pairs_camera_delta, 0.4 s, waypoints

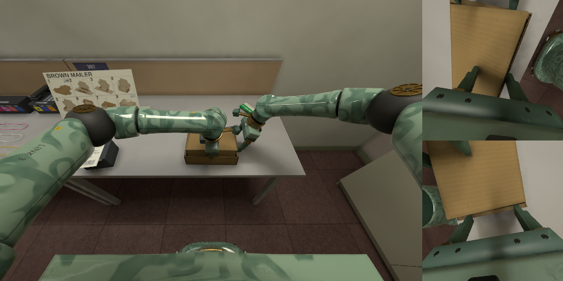R 126 2 652, -36 58 74, 1 -78 62, 90. L 3 29 606, 0 39 92, -1 92 -39, 60. Base. Head 0 52. Camera 1345, 0 -62 -78

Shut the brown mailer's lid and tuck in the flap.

R: position x=+0 y=+8 z=+9 rotation rx=+0.2 ry=+0.5 rz=-0.5 grip=+1 | L: position x=+0 y=+10 z=-7 rotation rx=-14.8 ry=+0.0 rz=+0.0 grip=-1 | base forward=+0 left=+0 turn_left=+0.0
